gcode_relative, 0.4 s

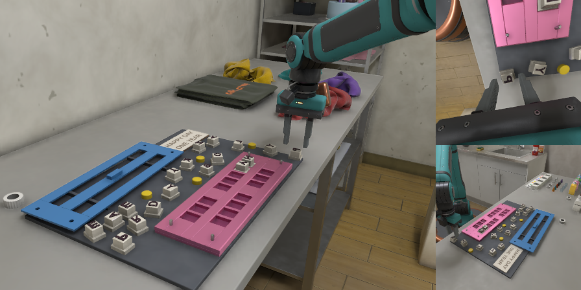R 555 -300 58, 0 1 -100, 95 31 0, 39. Camera 117 527 437, 59 -70 -40, -75 -66 4

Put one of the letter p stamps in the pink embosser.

G91 G1 X0.0 Y-0.4 Z-0.4
